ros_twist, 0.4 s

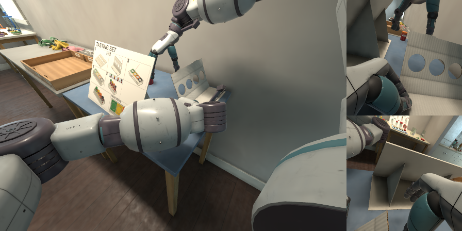R 721 -400 154, -10 3 -99, 33 95 -1, 108, tips 21 -7 154, 30 121 155, 6 122 155. L 562 -435 17, 31 -66 -68, -91 -41 -1, 0, tips 27 -51 152, 26 -66 153, 9 -56 79. Base. Head -40 42. Camera 242 -51 409, 57 -48 -67, -64 -77 0

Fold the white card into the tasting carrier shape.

right_twist: {linear: {x: -0.100, y: -0.048, z: 0.044}, angular: {x: 0.16, y: 0.25, z: -0.62}}
right_gripper: {position: 0.107}
right_thumb: {thumb_x: 0.002, thumb_y: 0.001, thumb_z: -0.001}
right_index: {index_x: 0.000, index_y: 0.000, index_z: 0.000}
right_middle: {middle_x: 0.000, middle_y: 0.000, middle_z: 0.000}
left_twist: {linear: {x: 0.000, y: 0.000, z: 0.000}, angular: {x: 0.00, y: 0.00, z: 0.00}}
left_gripper: {position: 0.000}
left_thumb: {thumb_x: 0.000, thumb_y: 0.000, thumb_z: 0.000}
left_index: {index_x: 0.000, index_y: 0.000, index_z: 0.000}
left_middle: {middle_x: 0.000, middle_y: 0.000, middle_z: 0.000}
cmd_vel: {linear: {x: 0.000, y: 0.000}, angular: {z: 0.000}}
head: {pan: 0.00, tilt: 0.00}
